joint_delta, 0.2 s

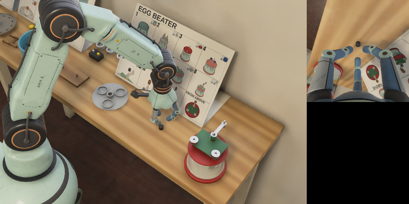R joints 33 14 116 7 42 -44, 339 -228 64, 0 -1 -100, 99 11 -1, 29, tips 0 -22 146, 20 11 146, -20 11 146. Torso joints 249. Base. Camera -356 -758 1170, 50 41 -76, 63 -78 0

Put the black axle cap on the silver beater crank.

R499506505505489497499t500500500i500501500m500500500 B500500500
